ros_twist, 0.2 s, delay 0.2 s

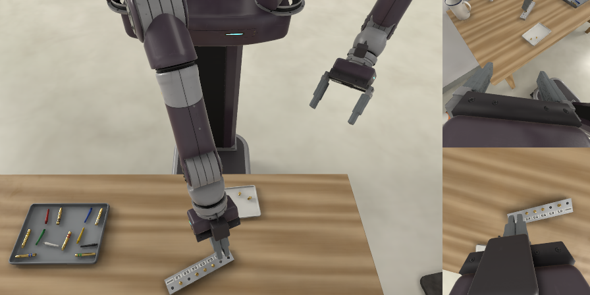R 615 38 58, 39 17 -90, 39 -92 0, 6. L 308 320 176, 63 -44 -65, -68 -72 -17, 94. Camera 819 28 720, -59 2 -81, 1 100 1

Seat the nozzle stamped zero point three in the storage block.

right_twist: {linear: {x: 0.014, y: 0.000, z: -0.023}, angular: {x: 0.00, y: 0.00, z: 0.00}}
right_gripper: {position: 0.000}
left_twist: {linear: {x: 0.000, y: 0.000, z: 0.000}, angular: {x: 0.00, y: 0.00, z: 0.00}}
left_gripper: {position: 0.094}
